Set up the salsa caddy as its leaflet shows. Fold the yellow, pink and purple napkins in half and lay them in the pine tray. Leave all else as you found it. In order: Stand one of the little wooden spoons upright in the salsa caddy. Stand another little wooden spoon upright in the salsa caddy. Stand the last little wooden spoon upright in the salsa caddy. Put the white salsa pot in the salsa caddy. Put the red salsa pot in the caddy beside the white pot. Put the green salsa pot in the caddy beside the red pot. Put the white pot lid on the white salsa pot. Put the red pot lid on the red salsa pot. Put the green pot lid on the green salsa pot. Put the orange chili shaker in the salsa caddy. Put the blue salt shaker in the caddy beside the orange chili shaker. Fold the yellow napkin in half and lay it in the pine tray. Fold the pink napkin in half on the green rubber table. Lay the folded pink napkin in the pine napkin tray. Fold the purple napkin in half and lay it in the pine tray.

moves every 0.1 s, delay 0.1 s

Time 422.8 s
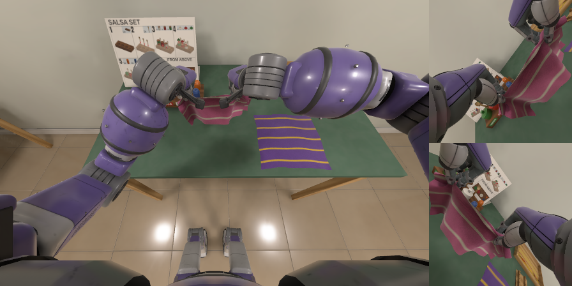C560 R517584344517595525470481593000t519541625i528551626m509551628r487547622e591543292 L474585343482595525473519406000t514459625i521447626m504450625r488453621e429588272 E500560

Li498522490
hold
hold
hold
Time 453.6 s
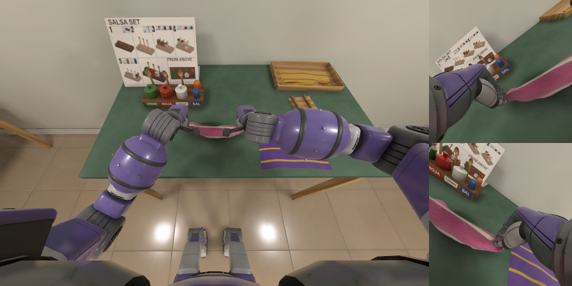C560 R522615336500599517501483599000t515538625i520551626m507549627r487547621e594562280 L469614336500598517500517402000t515463625i520450626m502453626r487453622e428599246 E500560

R500487502 L500487502501500500500
R500486502501500500500 L500486502
R500486502501500500500 L500487502501500500500
R500487502501500500500 L500487502
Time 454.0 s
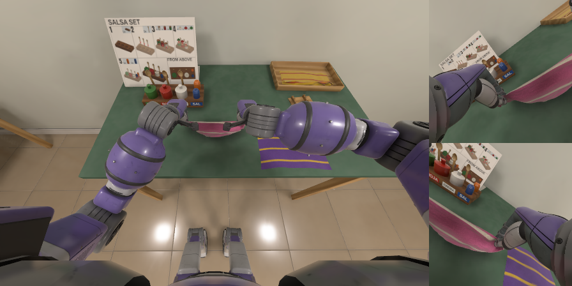C560 R522608337500598518500482598000t515538625i520551626m507549627r487547621e595560281 L469608337500598519500519402000t515463625i520450626m502453626r487453622e428598250 E500560

R500486502 L500486502501500500500
R500486502501500500500 L500486502
R500486502 L500487501501499500500
R500486502501500500500e501491504 L500486502
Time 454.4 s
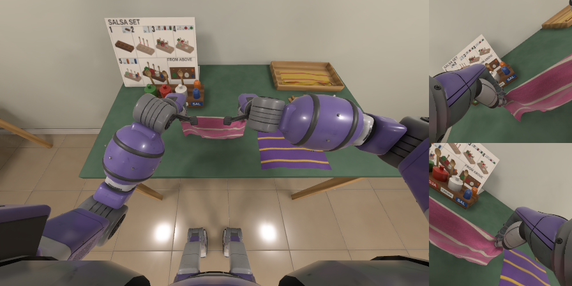C560 R522602338500598519501481598000t515538625i520551626m507549627r487547621e595558282 L469602338500598520500520402000t515463625i520450626m502453625r487453622e429597253 E500560

R500486502 L500485502501500500500
R500486502501500500500 L500486501501500500500
R500486502 L500486501501500500500
R500485501501499499500 L500485501501500500500
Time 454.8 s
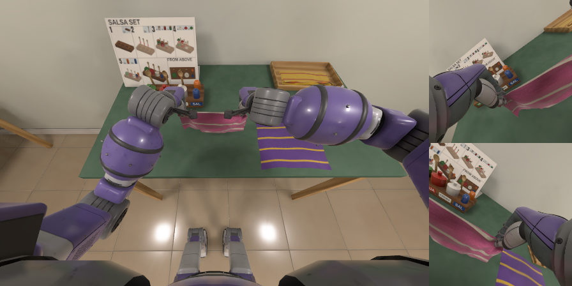C560 R522597339500598521501479598000t515538625i520551626m507549627r487547621e595555283 L469597339500598521500521402000t515463625i520450626m502453625r487453622e429597255 E500560

R500485501502499499500 L500485501501500500500
R500485501 L500485501
R500485501 L500485501501500500500
R500485501501500500500 L500485501
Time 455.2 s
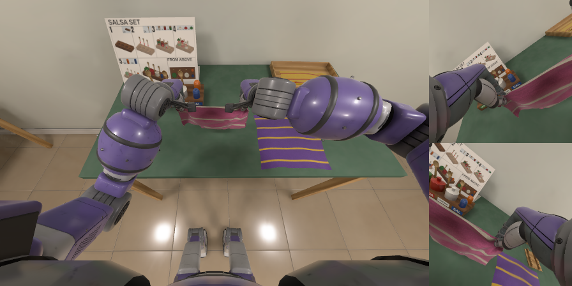C560 R522590339500597523500477597000t515538625i520551626m507549627r487547621e596552284 L469589339500597523500523403000t515463625i520450626m502453625r487453622e430595260 E500560

R500487500 L500487500501500500500
R500489500 L500490500
R500492500 L500492500
R500496501 L500495500
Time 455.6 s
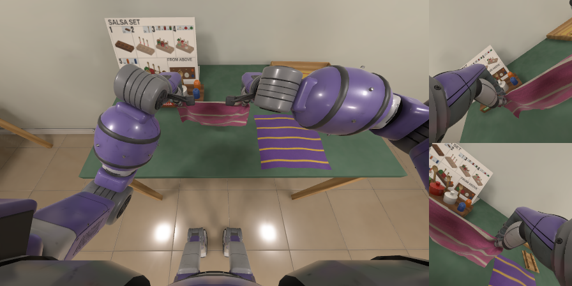C560 R522585340500597524500476597000t515538625i520551626m507549627r487547621e596551285 L469585340500597524500524403000t515463625i520450626m502453625r487453622e431594263 E500560

hold
R500500500
hold
hold
hold
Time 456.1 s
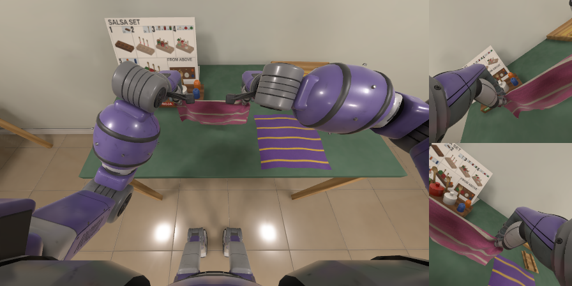C560 R522585340500597524500476597000t515538625i520551626m507549627r487547621e596550285 L468584339500597524500524403000t515463625i520450626m502453625r487453622e431594263 E500560

hold
hold
hold
hold
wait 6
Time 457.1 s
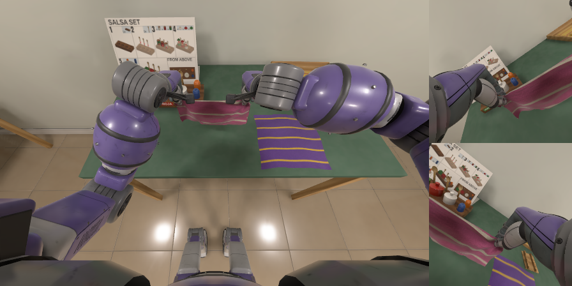C560 R522585340500597524500476597000t515538625i520551626m507549627r487547621e596551285 L469584339500597524500524403000t515463625i520450626m502453625r487453622e431594263 E500560

hold
hold
hold
B500499500
B501496500
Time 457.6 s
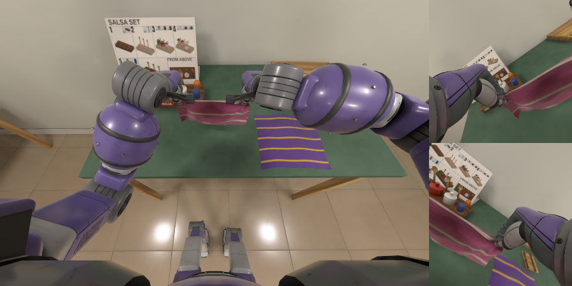C560 R522585340500597524500476597000t515538625i520551626m507549627r487547621e596551285 L469584339500597524500524403000t515463625i520450626m502453625r487453622e431594263 E500560

R500500500 B502493500
B504490500
B505488500
B505485500
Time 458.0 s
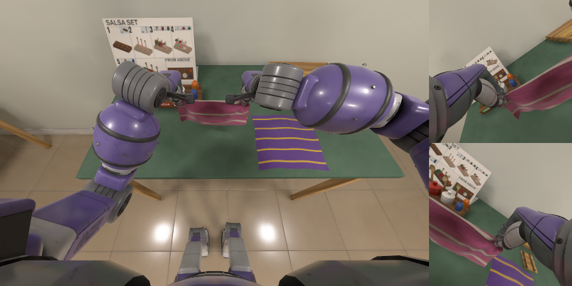C560 R522585340501597524500476597000t515538625i520551626m507549627r487547621e596551285 L469584339500597524500524403000t515463625i520450626m502453625r487453622e431594263 E500560

B506482500
B507479500
B507477500
B508475501
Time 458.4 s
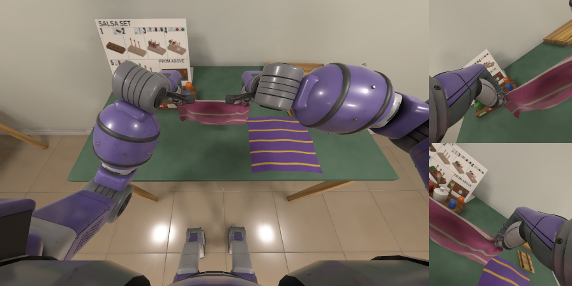C560 R522585340501597524500476597000t515538625i520551626m507549627r487547621e596551285 L469584339500597524500524403000t515463625i520450626m502453625r487453622e431594263 E500560

B509473501
B510470500
B511468500
B511467500
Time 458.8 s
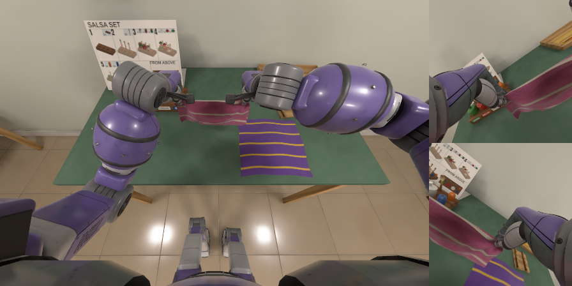C560 R522585340501597524500476597000t515538625i520551626m507549627r487547621e594551285 L469584340500597524500524403000t515463625i520450626m502453625r487453622e429594263 E500560

B511466500
B512464500
B512463501
B513461501
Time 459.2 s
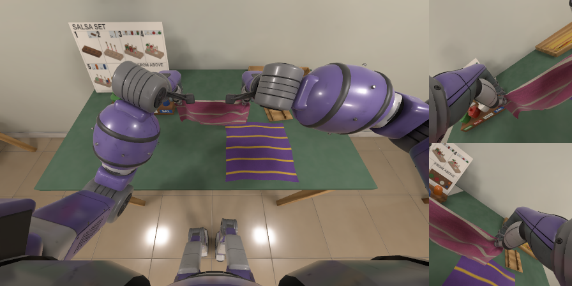C560 R522585340501597524500476597000t515538625i520551626m507549627r487547621e596551285 L469584339500597524500524403000t515463625i520449626m502453625r487453622e431594263 E500560

B513460500
B513460500
B513461500
B513461500
